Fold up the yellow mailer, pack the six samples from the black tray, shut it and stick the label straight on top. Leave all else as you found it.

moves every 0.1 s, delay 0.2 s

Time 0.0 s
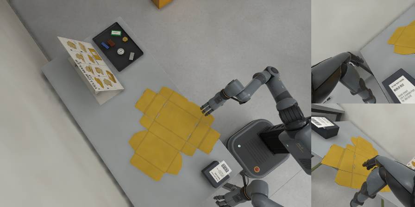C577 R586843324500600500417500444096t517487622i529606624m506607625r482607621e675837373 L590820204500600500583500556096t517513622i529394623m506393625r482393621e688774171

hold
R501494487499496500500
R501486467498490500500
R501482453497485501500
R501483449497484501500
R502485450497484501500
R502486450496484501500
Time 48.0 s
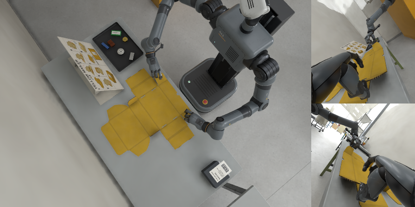C577 R503859379512586450523449418020t518523604i527576609m506544575r487540567e530812499 L550860316457586529570552450021t517477604i527424609m506456574r487460566e659848335

R511493489482500494500t502495503e520532493 L493493514511500514500t504504503
R513491485483501496500t501494503e520531491 L490493517510499513500t502506503
R512490482490504498500t500495502e512517494 L487491518506496509500t500504502
R513495480500509500500t499496502e498496502 L486495519500491500500t499503501
R510498485505509501500t498498501e491486505 L489498514497491496500t498502501
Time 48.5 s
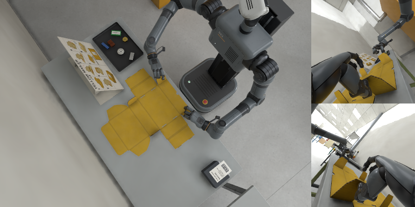C577 R508854372519565427517424437025t520518607i527576609m506544575r487540567e538826496 L545855323437565543554576463025t521481607i527424609m506456574r487460566e656852345

R505499493e494491504 L495499507498495498500
R501499498t498500500 Lt498501500
hold
Lt498500500
hold
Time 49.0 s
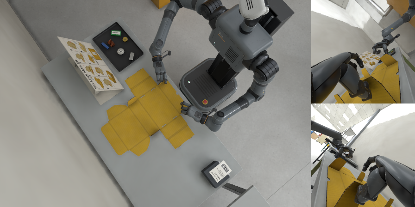C577 R511853367512568428511427433028t518516608i527576609m506544575r487540567e536822497 L541854328436568535559573467028t519484608i527424609m506456574r487460566e658852349

R500501499501501500500 L499500501500499499500
R502504493506504501500t500501500 L493504506498495494500
R504507487511507501500 L488506511496492491500t500499500
R506506487510506501500 L489506510496492492500t500499500
R502504493507505501500 L493504507497494494500
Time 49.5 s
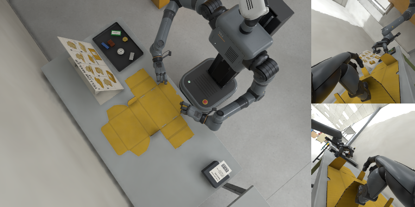C577 R512854365509573432509431428027t517516608i527576609m506544575r487540567e528813496 L539855329438572531565569468028t517484608i527424609m506456574r487460566e658852350

R500503496505505500500 L495504505498495495500
R501503495504505500500 L495504505498496496500
R499504497505505500500 L495504505498496496500
R497508498508507500500 L494506505498494493500
R499511495511509500500 L493510506497491490500e494501508
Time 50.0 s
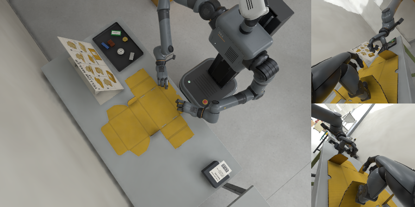C577 R514857360503580440502440420027t517517608i527576609m506544575r487540567e511787485 L536858332444580521575560472027t517483608i527424609m506456574r487460566e657853353

R502513491513510500500e481463453 L492513507497490489500e495501505
R503516491513511499500e484465447 L492515506497489489500e495501503
R504517492513511498500e489461435 L493516504498488489500e494501502
R505517492512510498500e498451415 L494517504498489489500t501500499e493501500
R502516493510507499500e511450406 L495517503498492490500e493500495
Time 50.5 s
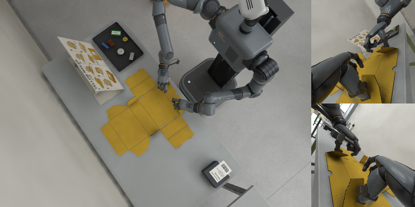C577 R514864358495590458486457411027t517517608i527576609m506544575r487540567e502768460 L532865335458591508589542484027t517483608i527424609m506456574r487460566e654854355

R500515494509504499500e522460412 L495516503499496492500t501500500e493500493
R501504497507498499500e523469444 L498505502499502494500e494499486
R501485502505489500500e514472488 L502486500499511495500e493497472
R498474509504486500500 L507473495499513497500
R493473515502490499500 L511470488500510498500t500501500
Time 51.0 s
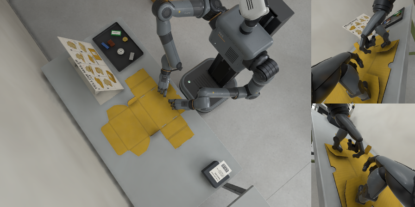C577 R514869356495596473481473406027t517517608i527576609m506544575r487540567e510747428 L531871336473596503596527489026t518483607i527424609m506456574r487460566e650853348

R491475517501495499500 L513473484500505499500
R489476518 L513474483500502500500
R483478517500496499500 L512477477500504499500
R475482516501491499500 L509482469500508498500
R470490514501489499500 L504489466500510498500e492490474
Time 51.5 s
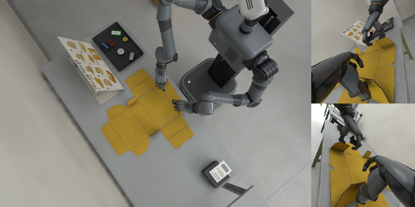C577 R509855365498597476494476403027t517517608i527576609m506544575r487540567e511739449 L538856329476597506594524476027t518484607i527424609m506456574r487460566e651850336

R472498512501491500500 L502496470500509499500
R473501513502493501500e497547547 L502500475500508499500
R475501512501494501500e499540531 L503500476499507499500
R475502512501494500500e500531520 L503502474499507499500
R468508513500494500500e498527509 L503508465500505500500
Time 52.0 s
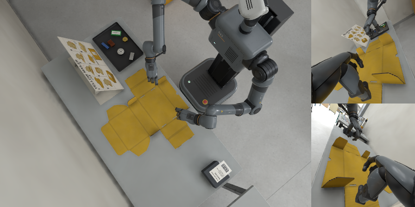C577 R495851372502598478510478403027t517517608i527576609m506544575r487540567e509759476 L540852313480598509589522461027t518484607i527424609m506456574r487460566e647845324

R459514516 L503515456501503501500
R457521517497501500500 L503522452501499502500
R457526517497505500500e497536503 L504526452501495503500
R458528517497506500500e499539503 L505528454501493503500
R460527517497507500500e500539500 L504526457501493503500e497500498
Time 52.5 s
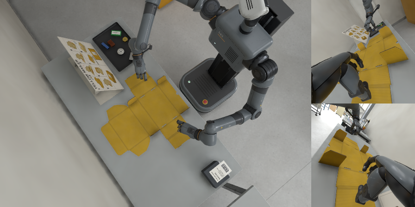C577 R475859380503597476514476404027t517517608i527576609m506544575r487540567e508775479 L541860291478597511587524457027t518484607i527424609m506456574r487460566e644841318

R475517510e501525500 L502517474500495501500e495497498
R492506504499502500500e501509500 L501505491e497497501
Le499499501
hold
R500501499 L500502500
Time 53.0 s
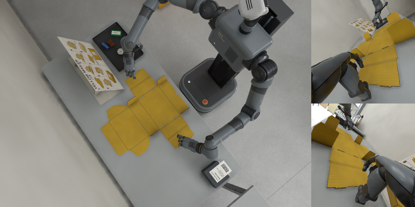C577 R461868385502596472507472404027t517517608i527576609m506544575r487540567e508786480 L542869277475596510589527464027t518484607i527424609m506456574r487460566e642840317

R500509498 L499510500
R501516498 L500517501
R501517499 L501517501
R501513500 L501512500
L501507499
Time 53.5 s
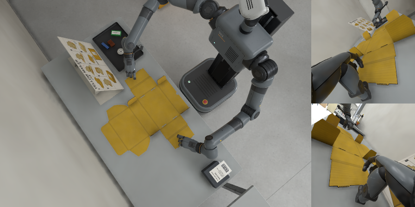C577 R462872385502596472507472404027t517517608i527576609m506544575r487540567e508790478 L542874277475596510589527464027t518484607i527424609m506456574r487460566e642841318

R501504500 Lt499500500
hold
hold
R502502496 L498502502t500501501
R504501493t500498501 L496501505
